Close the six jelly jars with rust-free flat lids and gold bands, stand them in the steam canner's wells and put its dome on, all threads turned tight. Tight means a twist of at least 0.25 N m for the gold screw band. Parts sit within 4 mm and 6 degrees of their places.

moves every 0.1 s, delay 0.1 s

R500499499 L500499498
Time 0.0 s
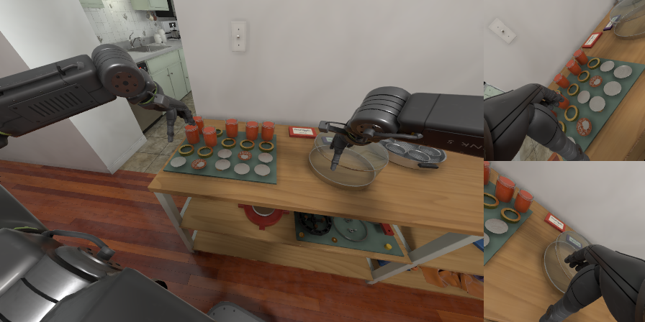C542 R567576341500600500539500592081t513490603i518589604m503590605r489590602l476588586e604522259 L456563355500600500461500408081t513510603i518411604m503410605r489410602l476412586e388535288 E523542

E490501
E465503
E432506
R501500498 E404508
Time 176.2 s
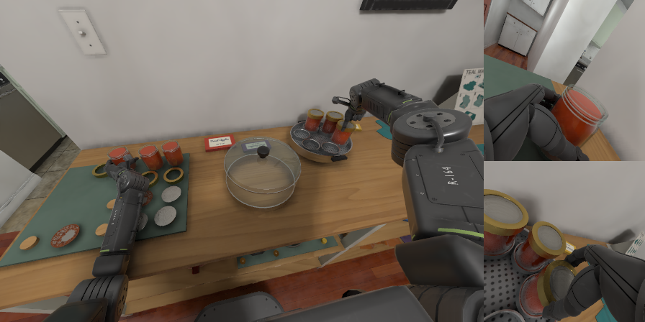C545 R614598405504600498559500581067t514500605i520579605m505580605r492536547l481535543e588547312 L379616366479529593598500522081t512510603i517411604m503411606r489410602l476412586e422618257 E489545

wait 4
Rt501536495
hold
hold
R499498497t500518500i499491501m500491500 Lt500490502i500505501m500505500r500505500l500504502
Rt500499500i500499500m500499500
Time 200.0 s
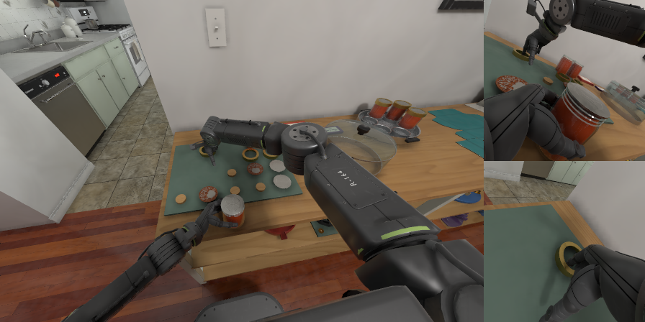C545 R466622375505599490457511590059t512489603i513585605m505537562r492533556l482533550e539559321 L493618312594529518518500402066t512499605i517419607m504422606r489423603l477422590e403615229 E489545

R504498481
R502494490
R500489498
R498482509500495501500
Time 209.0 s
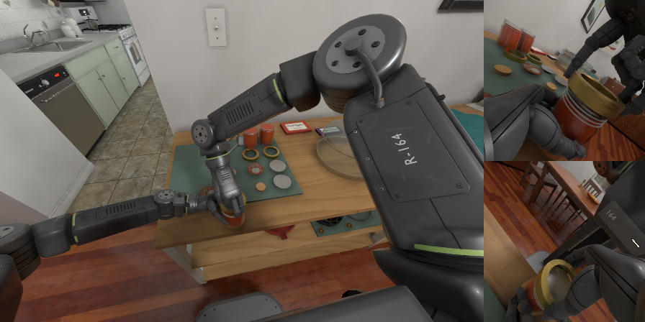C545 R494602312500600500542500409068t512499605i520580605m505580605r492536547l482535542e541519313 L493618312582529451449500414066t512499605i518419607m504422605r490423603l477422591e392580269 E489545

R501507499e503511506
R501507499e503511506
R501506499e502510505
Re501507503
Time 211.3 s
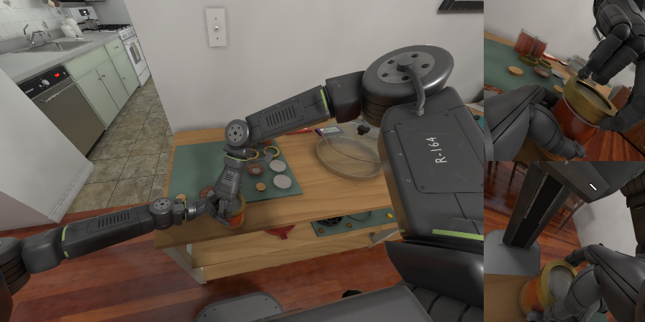C545 R494604311501600501433501426068t510500605i520580605m505581605r492536547l482535542e570528316 L493618312591529469468499405066t512499605i518419607m503422606r489422603l477422591e389584262 E489545

R501501500500570501500e545498484 L500499498501487500500
R501500499500558502500e523481484 L499499498501490500500t502466496r501504500
R500499498500540502500 L499499498500493499500
R500500497500524501500 L500499498500495499500
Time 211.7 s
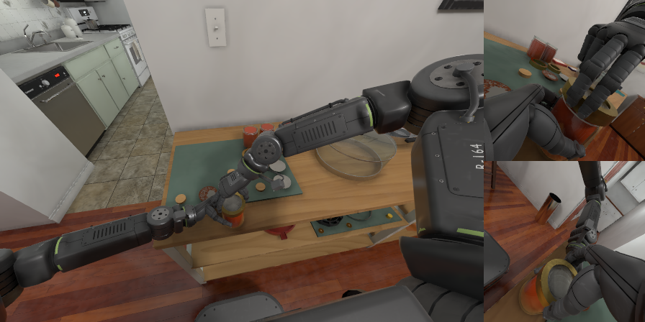C545 R494605312500600500402500480068t513500605i520580605m505581605r492536547l482535542e580525311 L493619312593529480479499402066t512499605i517419607m503422606r489422603l477422591e388586259 E489545

R500500498500517500500
R500500498500514500500 L500499499501497500500
R501500498500513500500
R501500499501513499500e472468488 L500499499500497500500
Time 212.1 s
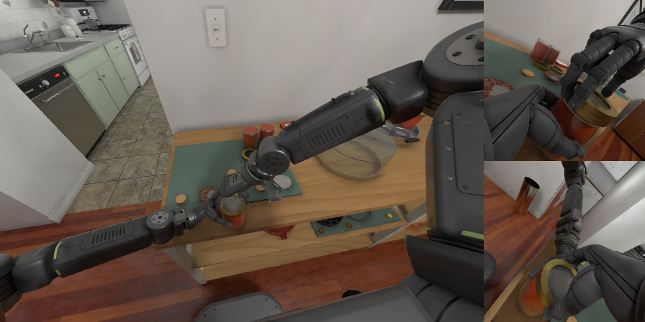C545 R494605311499600500400499497068t513500605i520580605m505581605r492536547l482535542e575514308 L493619312594529483482500402066t512499605i517419607m503422606r489422603l477422591e388587257 E489545

R501500498500513499500e480478491 L500499499500497500500
R501500497499513499500 L500499499500497500500
R501500497499513500500e523526509
R501501498500517500500 L501499499500497500500
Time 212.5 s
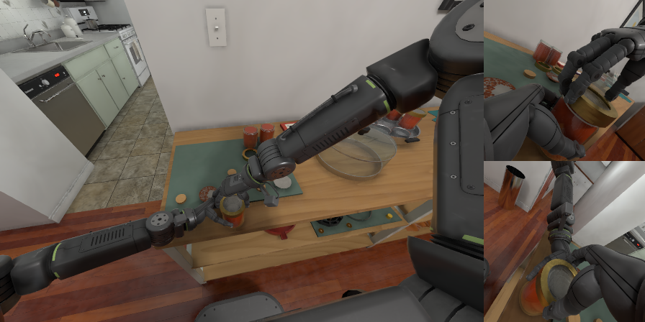C545 R494605311500600499400500510068t512500605i520580605m505581605r492536547l482535542e574512306 L493618312595529485484499401066t512499605i518419607m503422606r489422603l477422591e388587257 E489545

R501502499501533499500e535559518 L500499499500494501500e499498500
R501501500501552499500 L500499499500490501500e499496502
R501501501501566500500 L500499498500488500500e499496503
R500500501501572501500e458515521 L500499498501487500500
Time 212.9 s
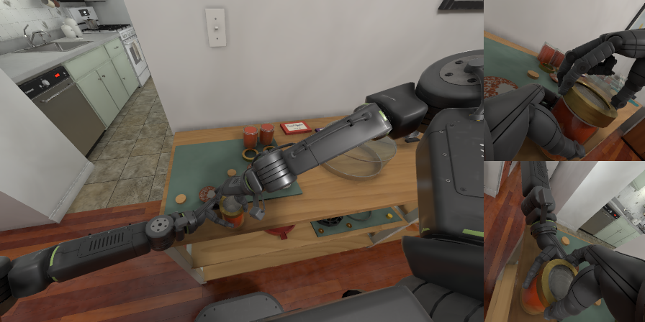C545 R494605311501600500418501557068t512500605i520581605m505581605r492536547l482535542e580529312 L493618312595530494494499400066t512499605i517419607m503422606r489423603l477422591e387587257 E489545

R499500499500572501500e428481513 L499498498501487500500
R498500499500572500500e407454499 L499498498501487500500
R499501499501572499500e397441480 L499498497500487500500
R501501499501572498500e400444466 L500499497500487500500
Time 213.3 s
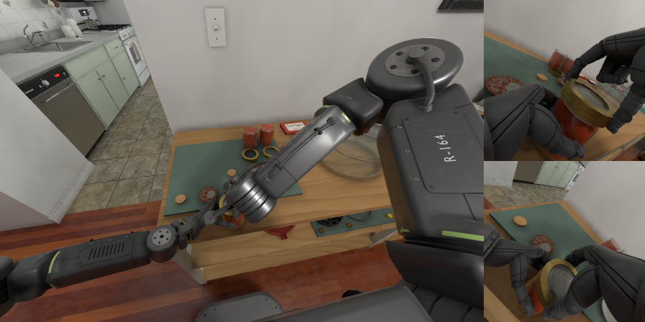C545 R493605311499600499489501599068t513500605i520581605m505581605r492536547l482535542e553518313 L493618312595529509509499400066t512499605i517419607m502422606r489423603l477422591e388587256 E489545

R501500499501573498500e419465468 L501499497500487500500
R501500500500572499500 L501499497501487500500
R501500500500565499500 L501499498501489500500
R501500499499557499500e477510499 L501499498500490500500
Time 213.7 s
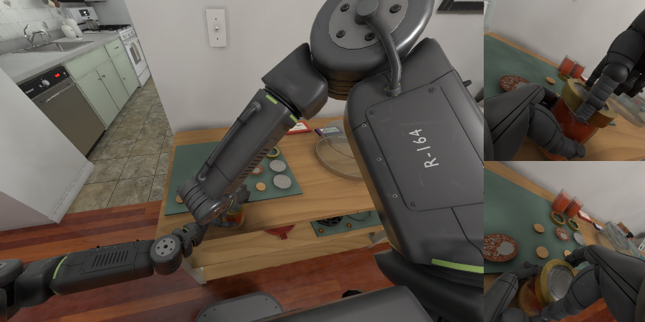C545 R494605312499600501573500569068t514499605i520579605m505580605r492536547l482535542e532511306 L493618312593529524526499403066t513499605i517419607m502422606r489423603l477422591e390591256 E489545

R502500498499545499500e482504496 L501499498500492501500
R501500498499535500500e481495489 L501499497500494500500
R501500498499525500500t501535497m500483499e481491485 L501499498501496500500
R501500499499518500500e483490485 L501499498501497500500
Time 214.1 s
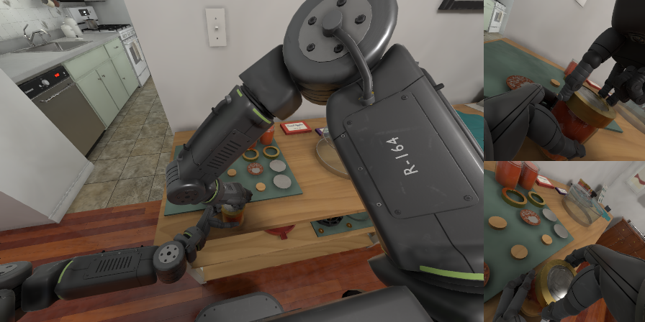C545 R494605312500600501593500537068t513499605i520579605m505580605r492536547l482535542e525510303 L493618312591529530532499405066t513499605i517419607m502422606r490422603l477422591e391593256 E489545

R501500499499511500500 Lt500466496m501512499r500504500
hold
hold
R501500499500500500500
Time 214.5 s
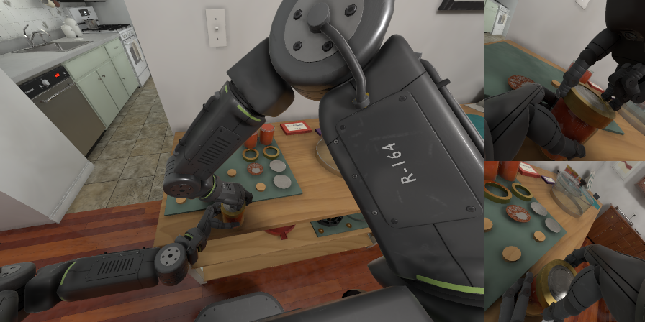C545 R494606312500600500596500528068t512499605i520580605m505580605r492536547l482535542e522508300 L493618312590529532533499406066t512499605i517419607m503422606r489422603l477422591e392594256 E489545

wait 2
Rt501518501i499490501m500491500
Rt499500500i500499500m500499500
Rt500499500i500501500m500501500
Rt500499500i500502500m500502500
Rt500499500i500502500m500502500
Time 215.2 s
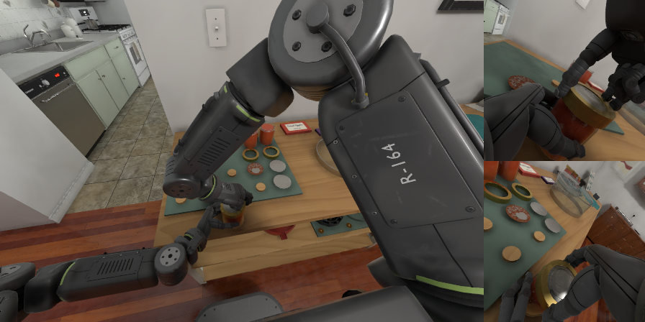C545 R494606312500600500596500528074t512496604i520582605m504582605r492536547l482535542e522508300 L493618311590529532533499406066t512499605i517419607m503422606r489422603l477422591e391594256 E489545

Rt500499500i500503500m500503500
Rt501494499i500506500m500507500r500500502l500499503
Rt501494499i500506499r500499503
Rm501505500r500498506l501498505
Rr500500504l500499502
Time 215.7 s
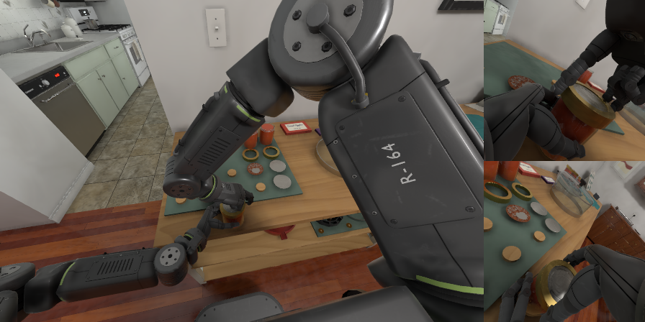C545 R494606312500600500596500528081t512490603i520588604m505589605r492534551l482533546e522508300 L493618311590529532533499406066t512499605i517419607m503422606r489422603l477422591e391594256 E489545

Ri500501500r500499503
Rr500500502l500500501
R501499499500494500500e503501502
R501499498500484500500r500500502e510504508
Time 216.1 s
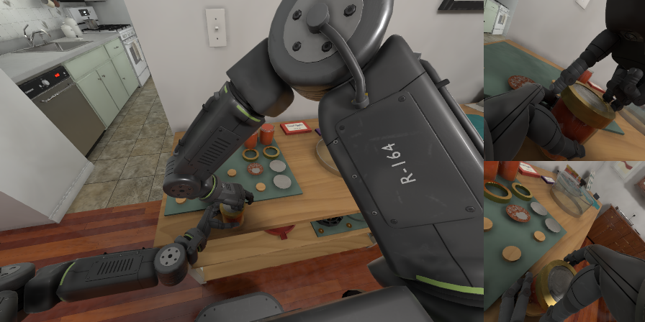C545 R494606312500600500595500532081t512489603i520589604m505589605r492534553l482533548e523508300 L493618311590529532533499406066t512499605i517419607m503422606r489422603l477422591e392594256 E489545

R501499497500469500500l500500501e520510516
R501500497500453500500r500500502l500500501e528511520
R501500498500442501500l500500501e532507517
R501499498501437501500l500500501
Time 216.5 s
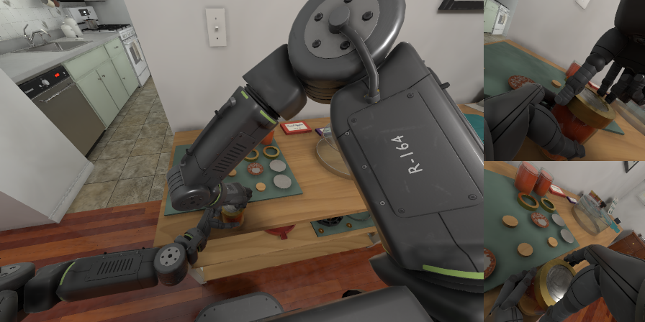C545 R494606311500600499571500571081t512489603i520589604m505590605r492534555l482533549e531511306 L493618311590529532533499406066t512499605i517419607m503422606r489422603l477422591e391594256 E489545

R501499497501441501500
R501499497501451500500l501500501
R501499498500467500500
R501499499500482500500
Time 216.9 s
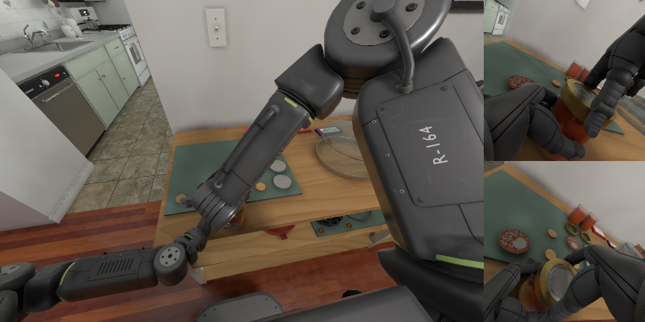C545 R494605311500600500517500599081t512489603i520589604m505590605r492534556l482533550e540509307 L493618312590529532533500406066t512499605i517419607m503422606r489422603l477422591e391594256 E489545

hold
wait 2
Rt500503501i500497501m500497500
Rt500505501i500495501m500495500
hold
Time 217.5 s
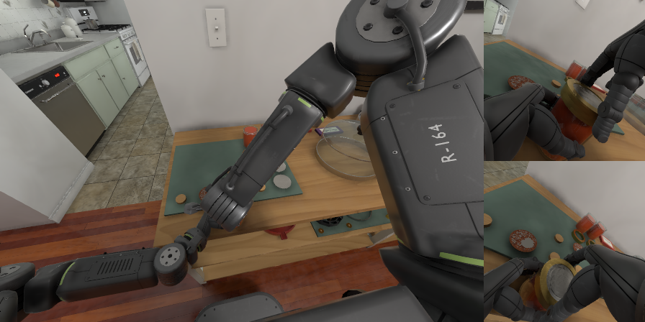C545 R494605311500600500511500599081t513490604i520588605m505588605r492534556l482533550e541509307 L493618311590529532533499406066t512499605i517419607m503422606r489422603l477422591e391594256 E489545

Rt500504501i500495500m500495500
Rt500506500i500495500m500496500
Ri500495500m500495500
Ri500501500m500495500
